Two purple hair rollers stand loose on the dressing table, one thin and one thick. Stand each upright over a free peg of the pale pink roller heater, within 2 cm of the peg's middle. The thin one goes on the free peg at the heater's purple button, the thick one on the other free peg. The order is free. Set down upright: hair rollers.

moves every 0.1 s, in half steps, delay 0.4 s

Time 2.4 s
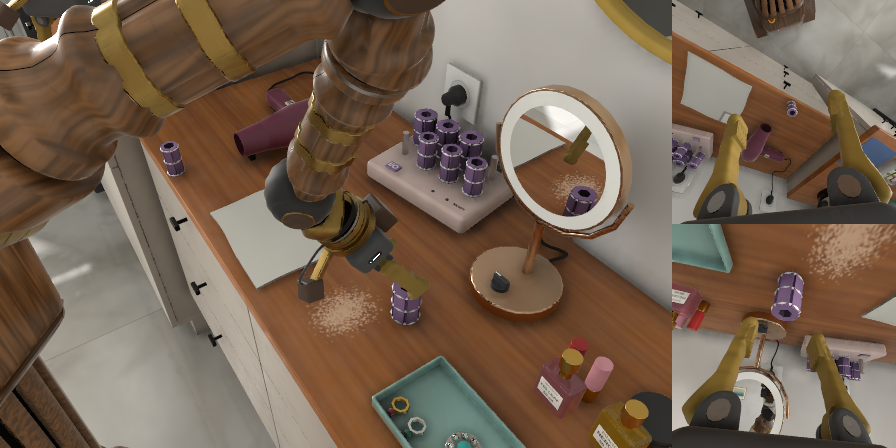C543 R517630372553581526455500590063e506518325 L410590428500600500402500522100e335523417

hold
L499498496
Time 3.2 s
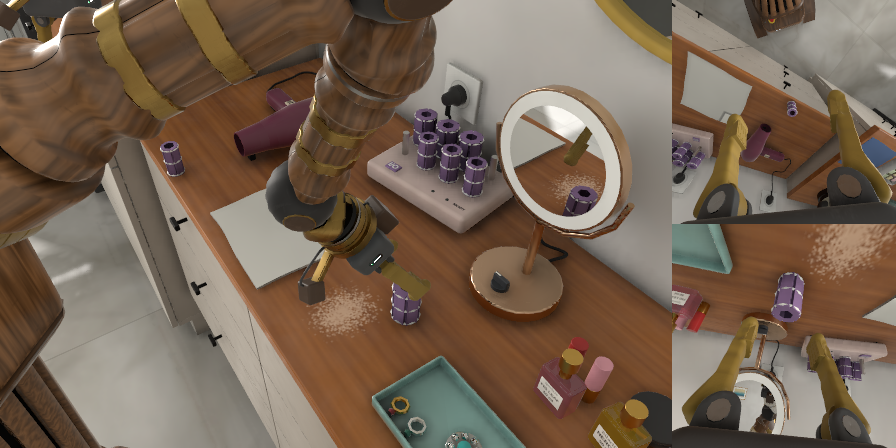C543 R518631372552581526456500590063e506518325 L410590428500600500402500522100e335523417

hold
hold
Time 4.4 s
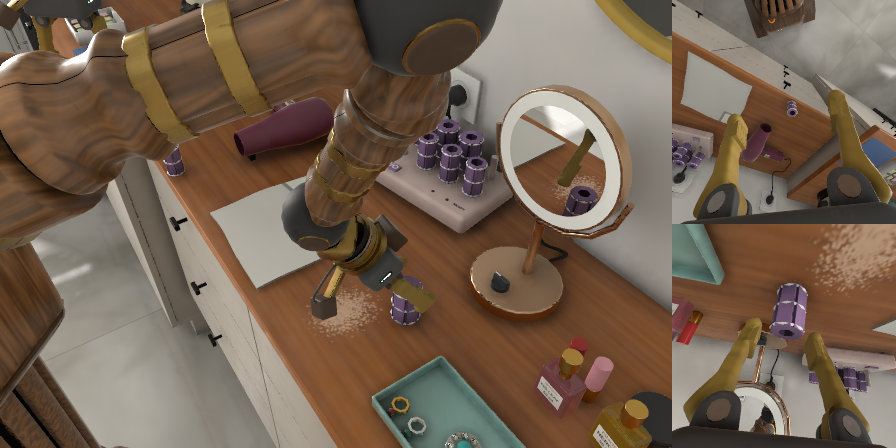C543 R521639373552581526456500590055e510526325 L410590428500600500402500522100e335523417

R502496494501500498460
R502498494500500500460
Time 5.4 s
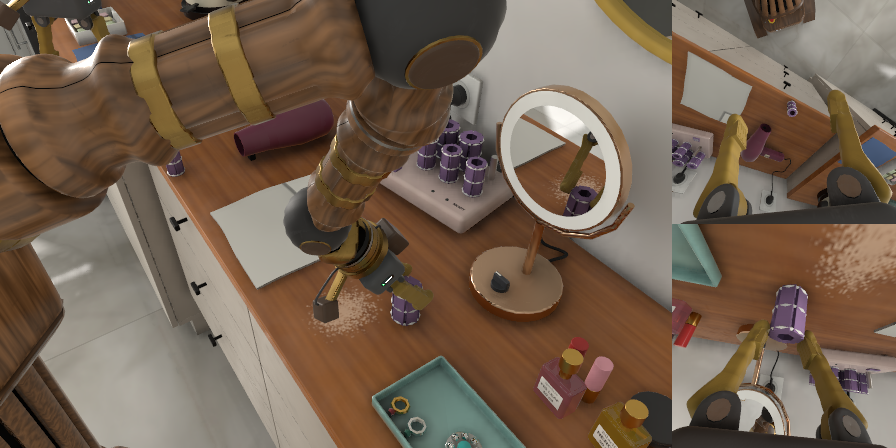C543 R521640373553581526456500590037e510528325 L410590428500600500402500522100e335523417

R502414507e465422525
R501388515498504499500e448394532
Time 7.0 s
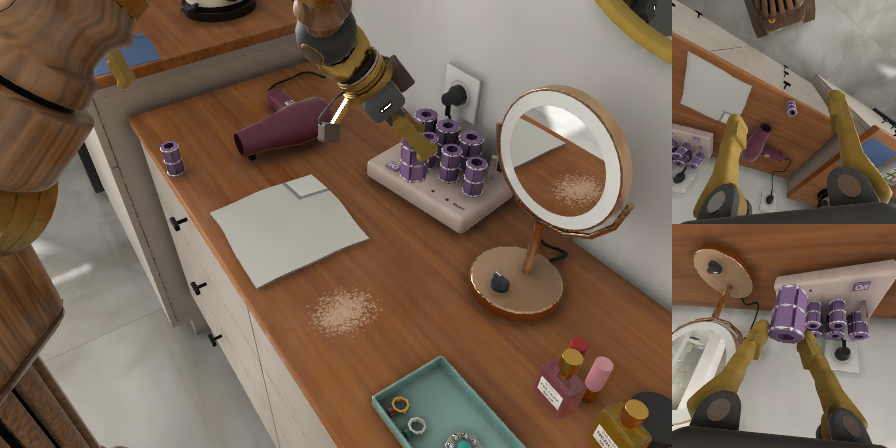C543 R528611417557581512479501598037e485505357 L410590428500600500402500522100e335523417

R595502532501510498500
R572502519501506498500
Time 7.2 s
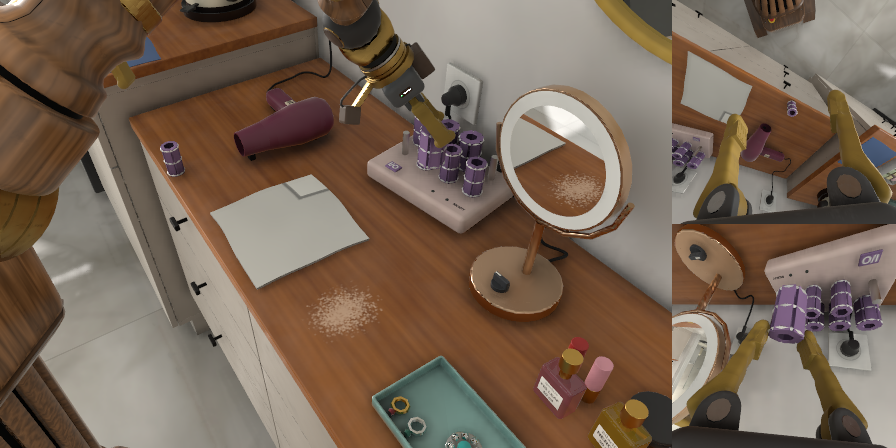C543 R536611424558581508486501599037e487511362 L410590428500600500402500522100e335523417

R546500506
R528496498
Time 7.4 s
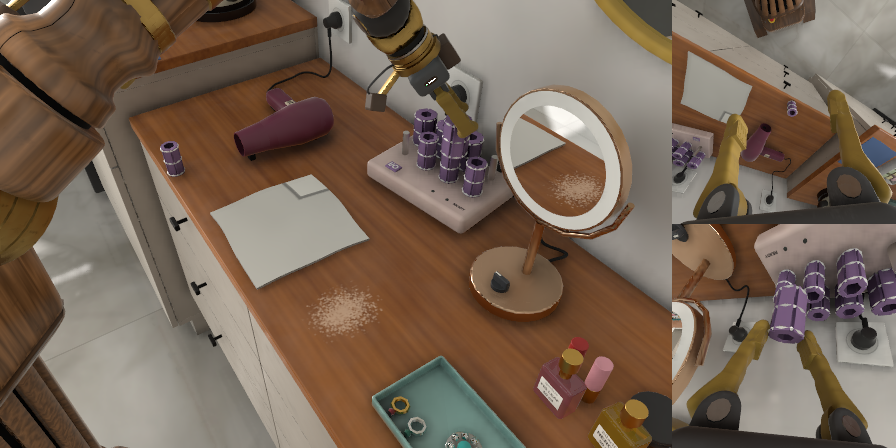C543 R546611430558581505491500600037e489518365 L410590428500600500402500522100e335523417

R513494492501502498500
hold
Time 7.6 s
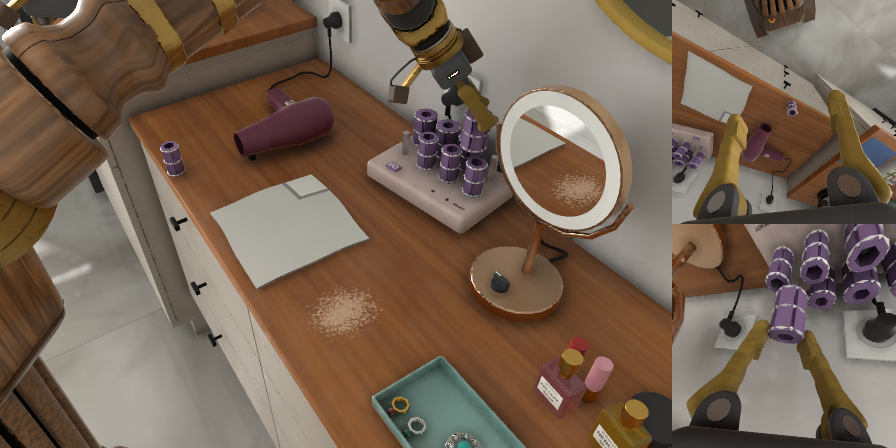C543 R552612433558582503494501600037e491526368 L410590428500600500402500522100e335523417

R499494489
hold
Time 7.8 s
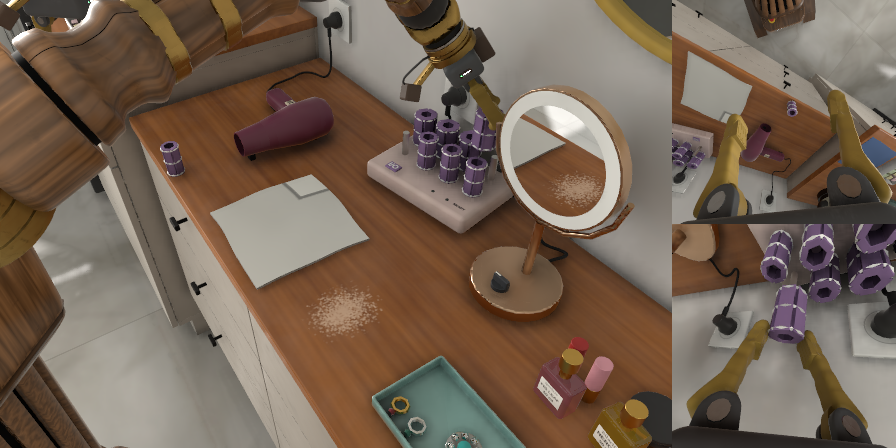C543 R557612435558582503495500600037e492531369 L410590428500600500402500522100e335523417

hold
hold
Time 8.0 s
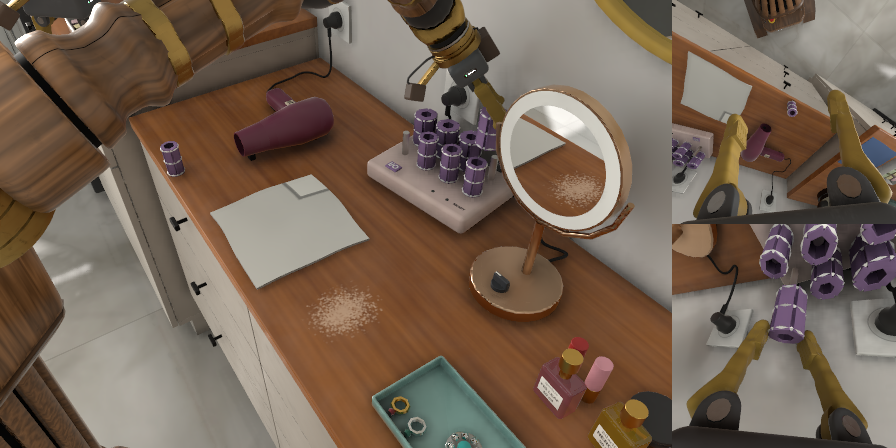C543 R558612435558582503495500600037e492532369 L410590428500600500402500522100e335523417

hold
R508502494
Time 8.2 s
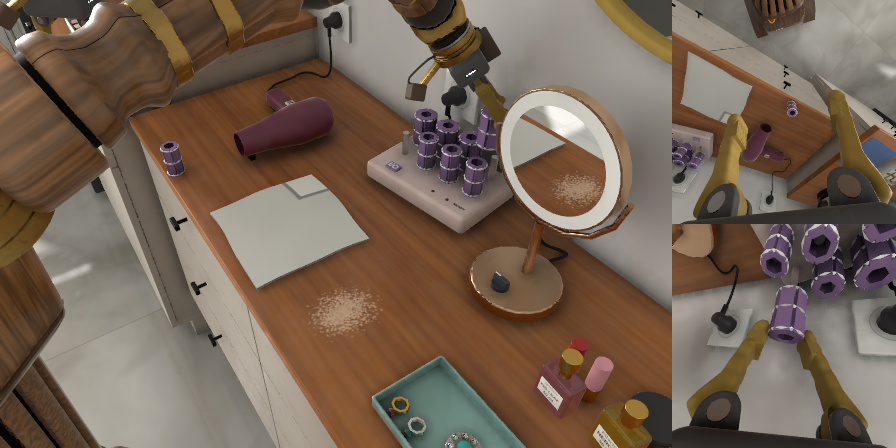C543 R558612435558582502496500600037e492533369 L410590428500600500402500522100e335523417

R518512495
R518522495
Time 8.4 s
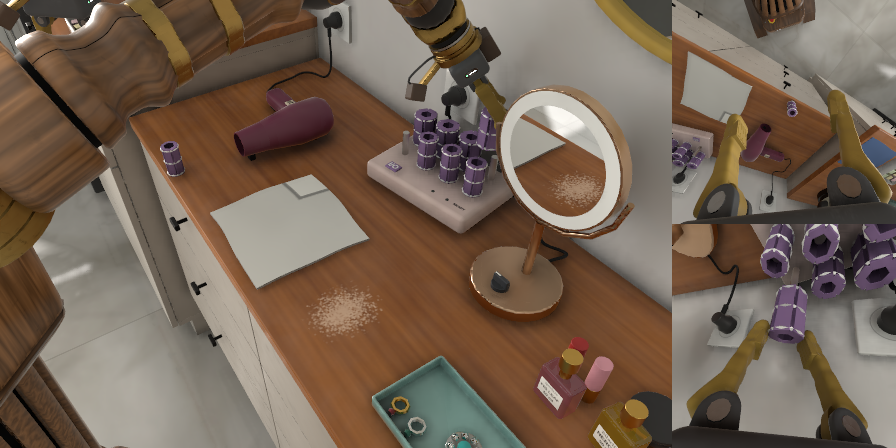C543 R558612435558581502496500600037e492533369 L410590428500600500402500522100e335523417

R511530493
R501530492
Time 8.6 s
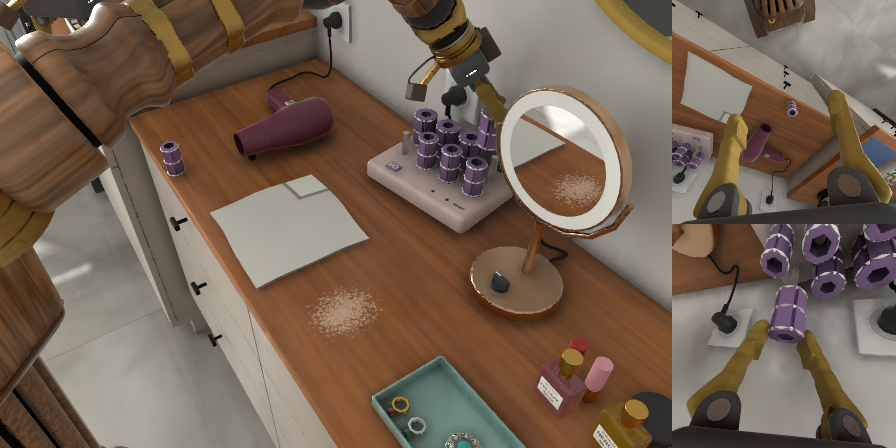C543 R559612435558581502496500600037e492533369 L410590428500600500402500522100e335523417

R495530490
R494536487
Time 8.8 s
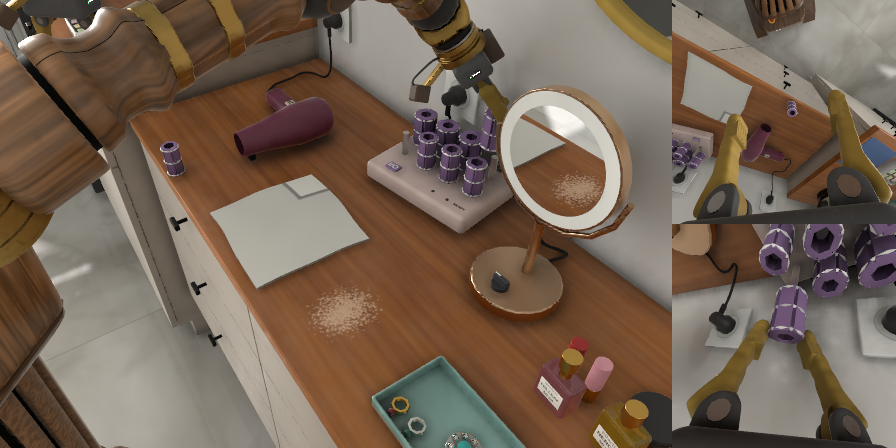C543 R561614435558582502496500600037e493535370 L410590428500600500402500522100e335523417

R492546487
R492548487
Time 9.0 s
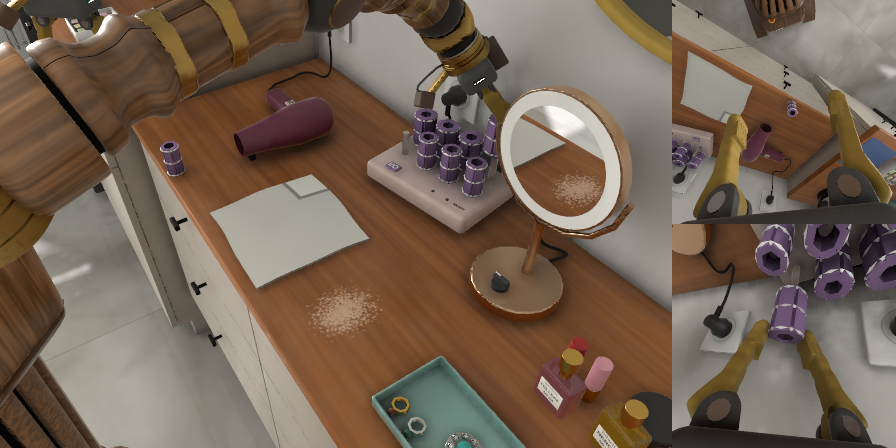C543 R562617435558582502496500600037e493538371 L410590428500600500402500522100e335523417

R492544487
R491530489
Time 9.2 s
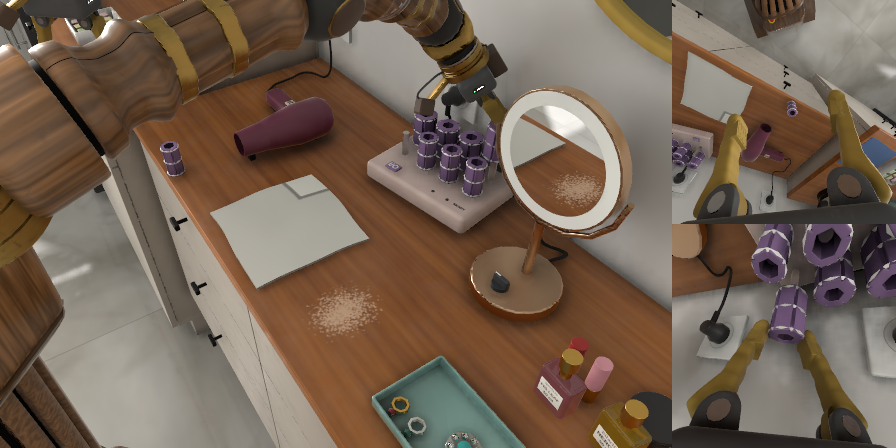C543 R562620435558581502496500600037e493541372 L410590428500600500402500522100e335523417

R491516489
R491506489
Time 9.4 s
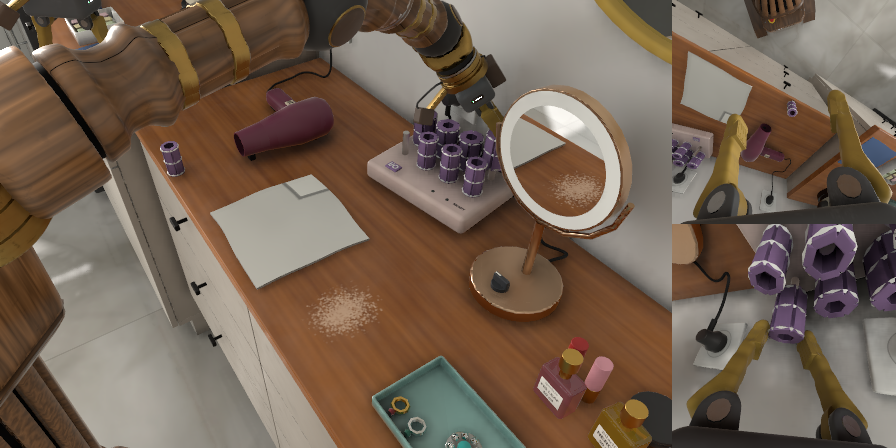C543 R562624435558582502496500600037e493543372 L410590428500600500402500522100e335523417

hold
hold
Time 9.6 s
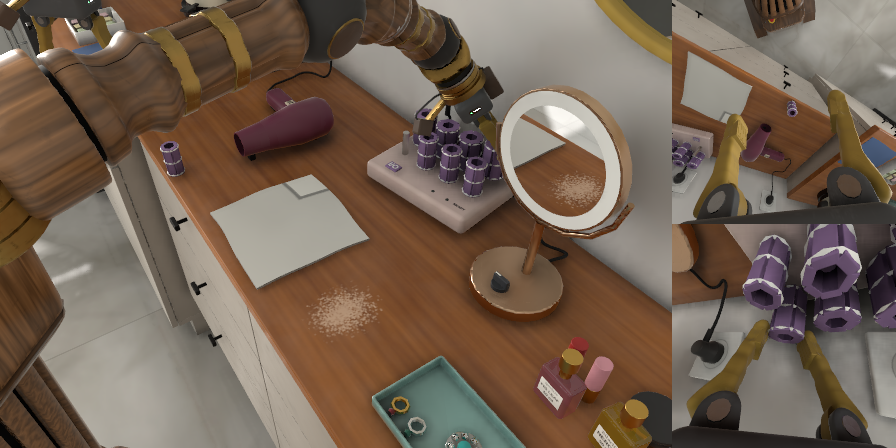C543 R562628435558581502496500600037e492547373 L410590428500600500402500522100e335523417

hold
hold
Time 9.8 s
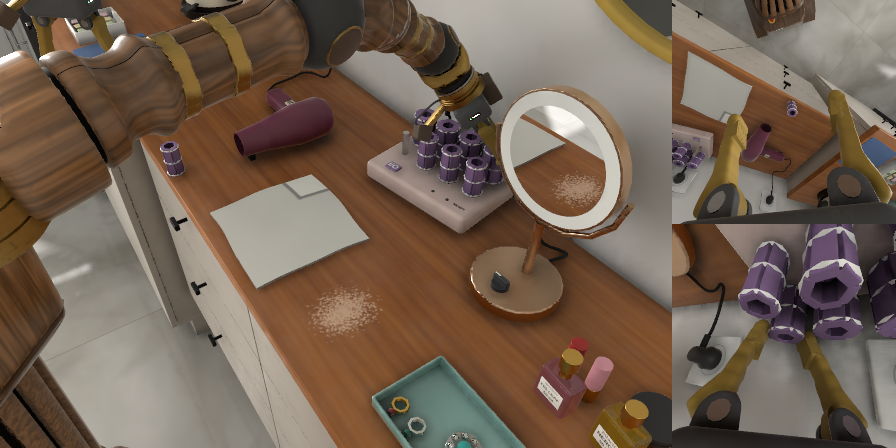C543 R562630435558581502496500600037e492549373 L410590428500600500402500522100e335523417

R491494489499500497510
R491494489499500497507
